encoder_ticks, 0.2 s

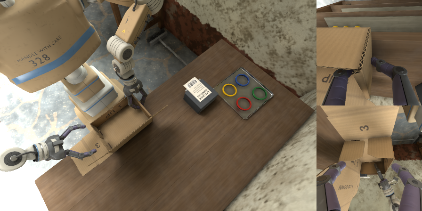R joints 83 51 -78 106 -55 13 -18, 433 -144 930, 15 69 -71, -97 24 3, 99, tips 0 -59 146, 0 57 147. L joints 106 19 -117 110 -55 -18 84, 449 123 851, 40 -16 -90, 9 99 -13, 3, tips 0 9 144, 0 -11 145. Torso joints 447. Base. Camera 733 3 1585, -28 23 -93, 70 71 -3
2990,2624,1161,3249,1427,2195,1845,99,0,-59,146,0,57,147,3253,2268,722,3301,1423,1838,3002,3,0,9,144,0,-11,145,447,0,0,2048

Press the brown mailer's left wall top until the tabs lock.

3055,2543,1175,3303,1342,2090,2080,85,0,-54,146,0,46,147,3252,2268,722,3300,1424,1837,3002,0,0,-1,138,0,4,138,447,0,0,2048
